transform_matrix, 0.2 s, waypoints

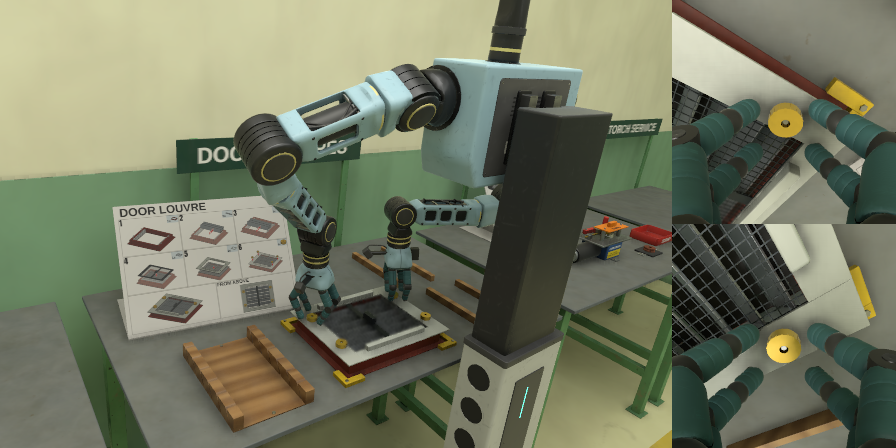R 224 30 60, -4 -7 -100, 84 -54 0, 33, tips 18 -25 131, 19 24 131, -19 24 131, -19 -24 131. L 240 282 60, 4 -8 -100, 87 49 0, 33, tips 19 25 131, 19 -24 131, -19 -24 131, -19 24 131. Base. Camera -606 924 685, 73 -59 -35, -60 -79 9
right matrix: 0.542 0.840 -0.042 0.224 0.836 -0.543 -0.073 0.030 -0.084 0.005 -0.996 0.060; gripper: 0.033; thumb: 0.018 -0.025 0.131; index: 0.019 0.024 0.131; middle: -0.019 0.024 0.131; ring: -0.019 -0.024 0.131
left matrix: -0.489 0.871 0.038 0.240 0.868 0.491 -0.076 0.282 -0.085 -0.004 -0.996 0.060; gripper: 0.033; thumb: 0.019 0.025 0.131; index: 0.019 -0.024 0.131; middle: -0.019 -0.024 0.131; ring: -0.019 0.024 0.131
base: 0.000 0.000 0.000

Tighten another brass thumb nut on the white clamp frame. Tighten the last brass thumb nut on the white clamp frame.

right matrix: -0.098 0.995 0.001 0.228 0.992 0.097 -0.082 0.028 -0.082 -0.007 -0.997 0.060; thumb: 0.018 -0.026 0.132; ring: -0.019 -0.025 0.131
left matrix: -0.925 0.373 0.074 0.243 0.372 0.928 -0.032 0.285 -0.080 -0.002 -0.997 0.060; gripper: 0.034; middle: -0.019 -0.023 0.131
